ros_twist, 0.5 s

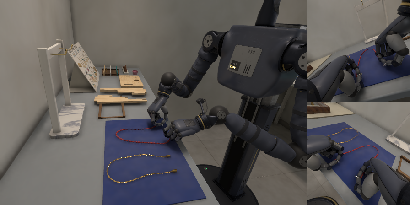R 427 -100 817, -17 32 -93, 98 11 -14, 0, tips 18 36 106, 19 54 108, 7 45 63, -10 43 56, -22 42 51. L 445 -5 818, 32 -34 -88, -93 8 -37, 0, tips 18 -35 106, 19 -54 108, 7 -44 64, -10 -42 57, -22 -41 52. Base. Camera 803 482 1249, -44 -79 -42, -89 46 8

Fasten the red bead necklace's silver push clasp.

right_twist: {linear: {x: 0.004, y: 0.033, z: -0.008}, angular: {x: -0.02, y: 0.05, z: -0.48}}
right_gripper: {position: 0.000}
right_thumb: {thumb_x: 0.000, thumb_y: 0.000, thumb_z: 0.000}
right_index: {index_x: 0.000, index_y: 0.000, index_z: 0.000}
right_middle: {middle_x: 0.000, middle_y: 0.000, middle_z: 0.000}
right_ring: {ring_x: 0.000, ring_y: 0.000, ring_z: 0.000}
right_little: {little_x: 0.000, little_y: 0.000, little_z: 0.000}
left_twist: {linear: {x: -0.007, y: -0.052, z: -0.006}, angular: {x: 0.00, y: 0.00, z: 0.02}}
left_gripper: {position: 0.000}
left_thumb: {thumb_x: 0.000, thumb_y: 0.000, thumb_z: 0.000}
left_index: {index_x: 0.000, index_y: 0.000, index_z: 0.000}
left_middle: {middle_x: 0.000, middle_y: 0.000, middle_z: 0.000}
left_ring: {ring_x: 0.000, ring_y: 0.000, ring_z: 0.000}
left_little: {little_x: 0.000, little_y: 0.000, little_z: 0.000}
cmd_vel: {linear: {x: 0.000, y: 0.000}, angular: {z: 0.000}}
